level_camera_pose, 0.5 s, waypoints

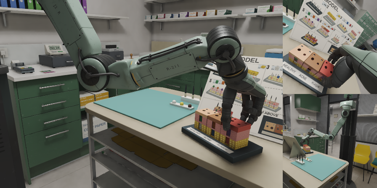R 288 249 594, 0 100 2, 88 -1 48, 67, tips 19 12 149, 31 98 150, 8 99 150, -13 51 72. Base. Camera 347, 0 27 96, 100 -1 0
R572562398500600502588499548067t500500500i500500500m500500500r500500500 B500500500

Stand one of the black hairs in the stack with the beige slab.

R572558398500600502588499548069t500499500i500501500m500501500r500498507
